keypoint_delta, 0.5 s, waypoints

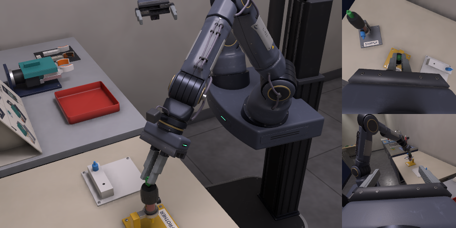R -56 445 1335, 19 14 -97, -98 6 -18, 110. L -67 618 707, -41 80 -43, -72 0 69, 13. Camera 791, -1 53 85, 100 2 0

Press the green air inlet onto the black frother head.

R500500500 L499518501511500490493500507
